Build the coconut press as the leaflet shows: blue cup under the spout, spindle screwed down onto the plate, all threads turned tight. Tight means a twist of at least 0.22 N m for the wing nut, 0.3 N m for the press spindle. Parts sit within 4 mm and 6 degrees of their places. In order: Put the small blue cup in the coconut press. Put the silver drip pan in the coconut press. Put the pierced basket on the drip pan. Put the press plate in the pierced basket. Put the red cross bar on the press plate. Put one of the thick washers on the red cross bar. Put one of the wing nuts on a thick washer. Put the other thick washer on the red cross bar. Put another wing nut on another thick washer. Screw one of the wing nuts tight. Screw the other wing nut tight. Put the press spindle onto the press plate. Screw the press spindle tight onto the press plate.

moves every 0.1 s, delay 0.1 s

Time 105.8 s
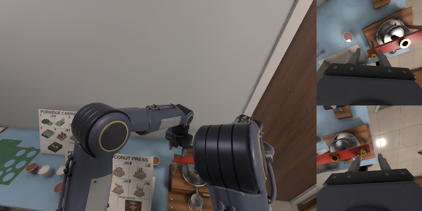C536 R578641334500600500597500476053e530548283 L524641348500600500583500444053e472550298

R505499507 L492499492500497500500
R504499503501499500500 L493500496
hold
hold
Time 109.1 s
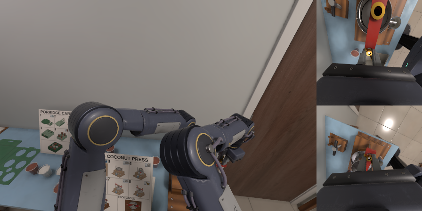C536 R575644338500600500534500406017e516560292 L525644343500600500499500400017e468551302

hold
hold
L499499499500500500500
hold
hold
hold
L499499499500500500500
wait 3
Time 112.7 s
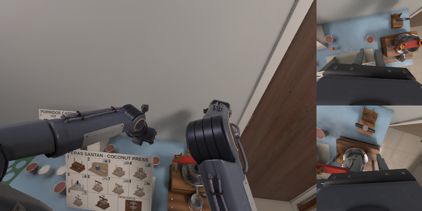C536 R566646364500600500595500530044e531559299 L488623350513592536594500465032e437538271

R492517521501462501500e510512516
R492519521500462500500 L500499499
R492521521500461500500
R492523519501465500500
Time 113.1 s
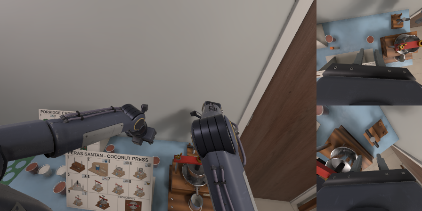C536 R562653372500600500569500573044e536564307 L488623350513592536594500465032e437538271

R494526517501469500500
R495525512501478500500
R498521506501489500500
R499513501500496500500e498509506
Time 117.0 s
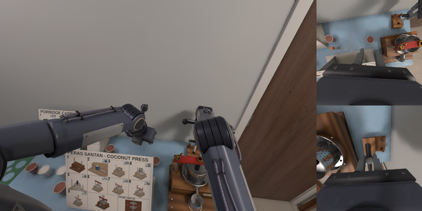C536 R559663381500600500519500598021e539570312 L488623350513592536594500465032e437538271

R495447475500492500500e500467470
R494449466500490500500e501465463
R492452461500489500500e503465458
R491455457499488500500e505466454
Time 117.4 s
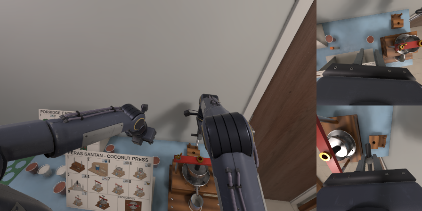C536 R557641372500600501509499600021e540556299 L488623350513592536594500465032e437538271

R491458455499486500500e508469453
R491462454499486500500e511473451
R491467456500487500500e514478453
R493478462500489500500e514485462
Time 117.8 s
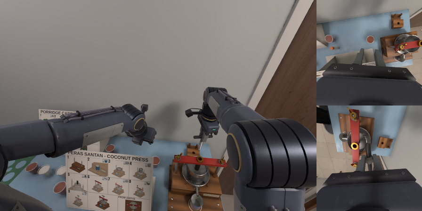C536 R554625356500600501492499600021e543542278 L488623350513592536594500465032e437538271

R495489471499491500500
R496501483499495500500
R498508492500498500500
R499506497
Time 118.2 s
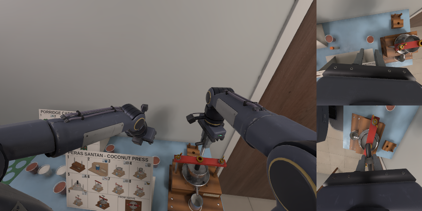C536 R551618341500600500477500597021e548538266 L488623351513592536594500465032e437538272

hold
R500499499
hold
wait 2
R499505499
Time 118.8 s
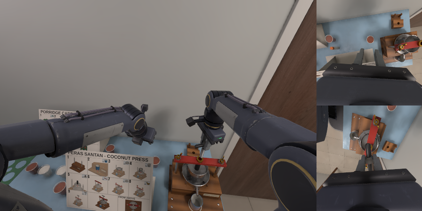C536 R551620341500600501476499597021e548538265 L488623350513592536594500465032e437538271

R499510499
R500511499
R500508499500501500500
R500504498500506500500
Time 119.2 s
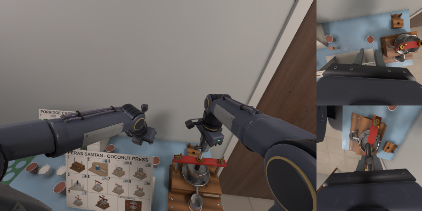C536 R551623341500600500476500597021e548538267 L488623350513592536594500465032e437538271

R500501498500513500500
R500501498500524500500e487502502
R500501498500535500500
R500501498500545500500
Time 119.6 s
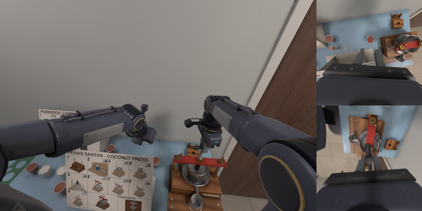C536 R551624341500600500496500600021e545538267 L488623350513592536594500465032e437538271

R500501498500551500500e474506504
R500501498500553500500
R500501498500553500500e470509506
R500501498499548500500
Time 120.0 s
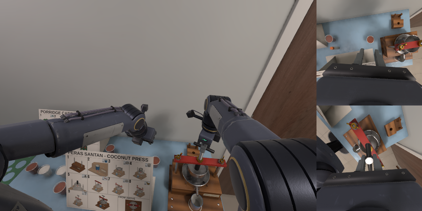C536 R551625341500600501563500578021e535540268 L488623350513592536594500465032e437538271

R500501498499541499500
R500501498499529499500
R500501498500520500500
R500501498500510500500
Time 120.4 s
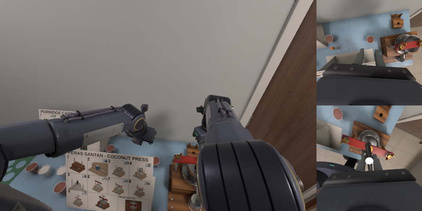C536 R551625341500600500596500530021e526543270 L488623351513592536594500465032e437538271

hold
hold
R500499499
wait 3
R500499499500500500540
R500499499500500500540
R500499499500500500540
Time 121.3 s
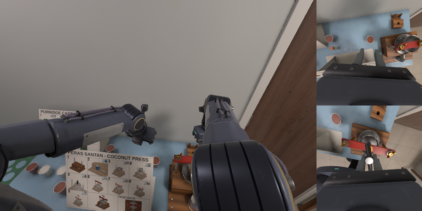C536 R551625341500600500598500521021e525544270 L488623351513592536594500465032e437538271

R500500499500500500540
R501500498500500500540
R501500498500500500531
R500499499
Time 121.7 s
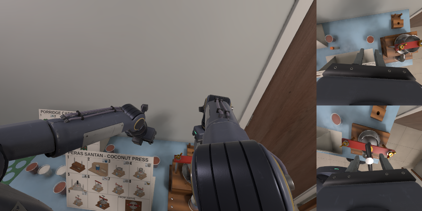C536 R551625341500600500598500521067e525544270 L488623351513592536594500465032e438538271

hold
R501499499
R506499504
R512499510
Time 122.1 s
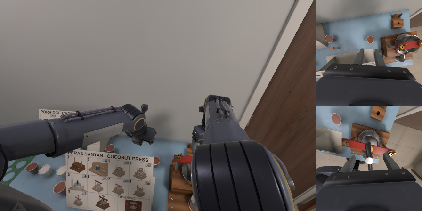C536 R551625341500600500598500521085e525544270 L488623351513592536594500465032e438538271

R516499514
R517499515
R516499517500501500500
R514500520500502500500
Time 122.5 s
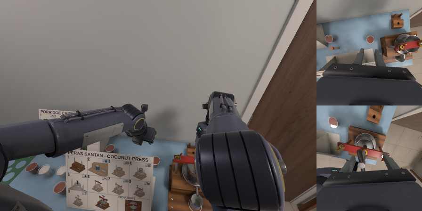C536 R557625347500600500598500521085e528545276 L488623351513592536594500465032e437538271

R518500512501504500500
R524500498501505500500e507500505
R526500484501505500500e507496496
R524500476500505500500e507493489
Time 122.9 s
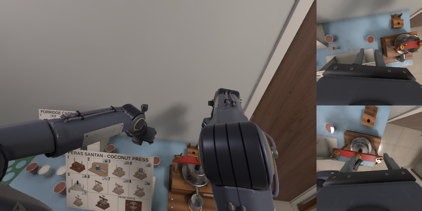C536 R563625352500600500598500517085e532547282 L488623350513592536594500465032e438538271

R512500472500504500500e503491483
R499500470500504500500e496491477
R487500467500505500500e490492472
R480500466500505500500
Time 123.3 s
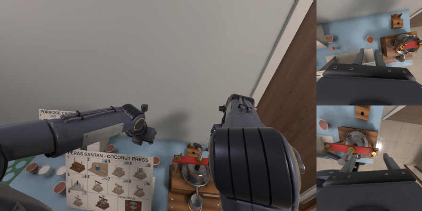C536 R570625342500600500599500510085e532543275 L488623350513592536594500465032e437538271

R475500478499504500500
R474501494499504500500
R475501510499504500500
R477500519500504500500
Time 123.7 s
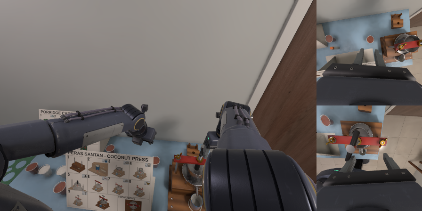C536 R560626332500600500600500502084e527542266 L488623351513592536594500465032e437538272

R488500522500504500500
R501500522500505501500e497509523
R514500525500505501500
R523500527501505500500
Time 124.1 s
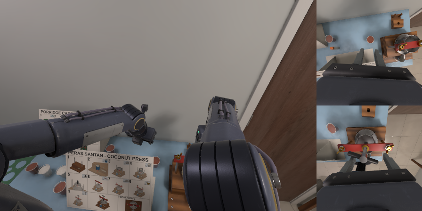C536 R555626341500600499600500495085e523546273 L488623351513592536594500465032e438538272

R527501516501505500500
R527500501501505500500
R526500486501505500500
R521500475501505500500e504494489
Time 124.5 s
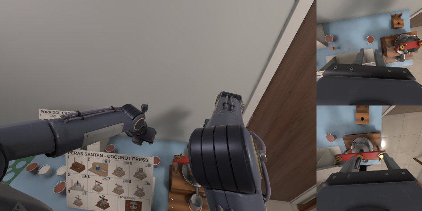C536 R565626348500600499599500488085e528548282 L488624350513592536594500465032e438538271

R511500470500505499500
R500500470500505499500
R487500471500505500500
R477500473500504500500
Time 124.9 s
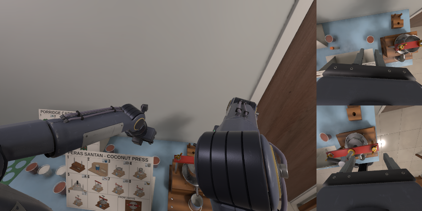C536 R570627337500600500598500480085e528545274 L488623350513592536594500465032e437538271

R472500480499504500500
R470500490499504500500e480505487
R474501504499504501500e483508501
R481501517500504500500
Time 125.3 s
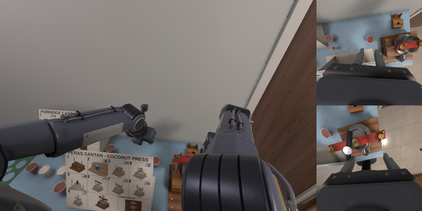C536 R559627329500600500596500473084e520544265 L488623351513592536594500465032e437538272

R489501524500504500500
R498500525500504501500
R510500522500505501500
R521500517501505500500
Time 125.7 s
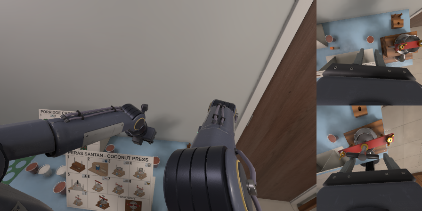C536 R554627338500600500594500467085e518548272 L488623351513592536594500465032e438538272

R529500511501505500500
R532500506501505500500e513502518
R527500494500505500500
R518500479500505500500
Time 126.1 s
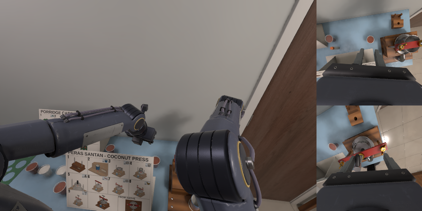C536 R564628344500600500592500460085e523549281 L488623351513592536594500465032e438538271

R509500469500505500500
R502500466500505500500
R491500472500505499500e486498479
R479500479500504499500e479503481
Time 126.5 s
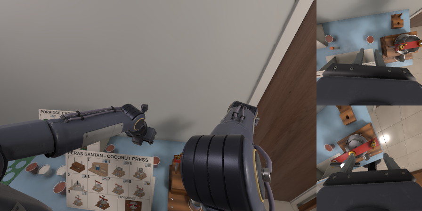C536 R569628334499600500588501453085e523546274 L488623350513592536594500465032e437538271

R469500485499504500500
R465501488499504500500
R470501499500504500500
R480500513500504501500
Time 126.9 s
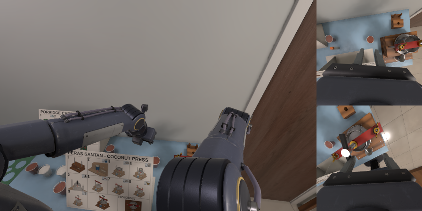C536 R557629327500600500585500447084e514548265 L488623350513592536594500465032e437538271

R489500525500504501500
R497500529500504500500
R507500523500505500500
R518500515500505500500e508505523
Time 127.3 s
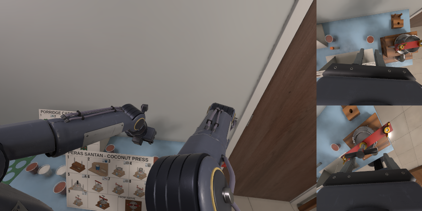C536 R552629335500600500581500442084e512551271 L488623351513592536594500465032e438538272

R530501509501505500500e512502521
R537501505501505500500e517500520
R531500494501505500500e513498509
R521500481501505500500
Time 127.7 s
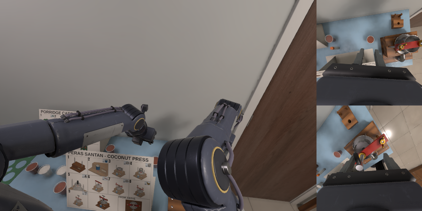C536 R562630341500600500577500436085e517552280 L488623351513592536594500465032e438538271

R509500471500505500500
R500500466500505500500
R490500471500505500500
R480500479500505499500
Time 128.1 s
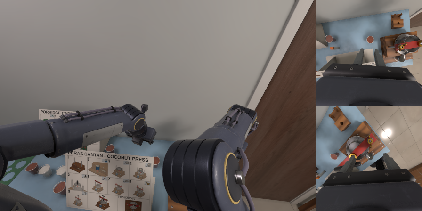C536 R567630330499600500572501431085e517549274 L488623350513592536594500465032e437538271

R469500487499504499500e475509482
R461500492499504500500e473511483
R467501502499504501500e480510492
R477501513500504501500
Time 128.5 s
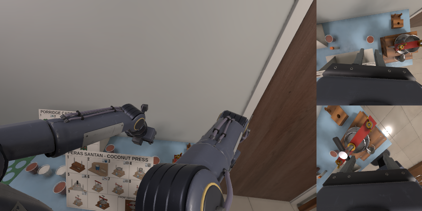C536 R555630325500600500566500425085e507552265 L488623351513592536594500465032e437538271

R490501523500504500500
R498500528500505500500
R508500524500505501500
R515500516501504501500
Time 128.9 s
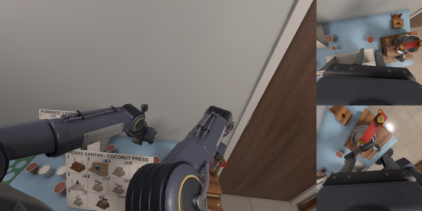C536 R550630333500600499561499421084e505556271 L488623351513592536594500465032e438538272

R517500506501503500500
R516500499501503500500
R512500496
R506499496
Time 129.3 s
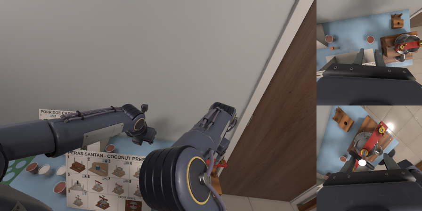C536 R555631337500600500558500418085e509555277 L488623351513592536594500465032e438538271

hold
hold
R489500506500501499460e491508503
R479501512500502499460e487512504
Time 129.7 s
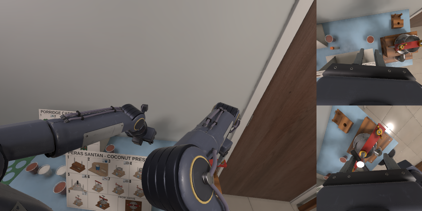C536 R557631337499600500557501417085e509555277 L488623350513592536594500465032e438538271

R483501509500501500460e492508503
R493499502500500501460
R500499499500500500460
R501499499500500500461
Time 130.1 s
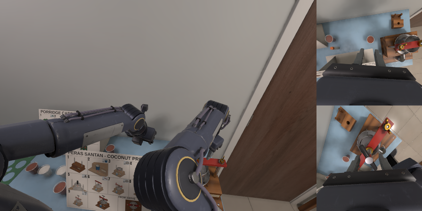C536 R551631341500600500555500417049e506558278 L488623350513592536594500465032e438538271

hold
hold
hold
R500500498500501500500
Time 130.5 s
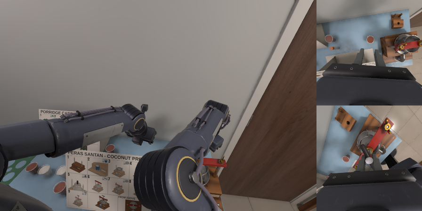C536 R551631341500600500555500417021e506558278 L488623350513592536594500465032e437538271

R500500498500509500500
R500500499500519500500
R500500498500528500500
R500499498500531500500
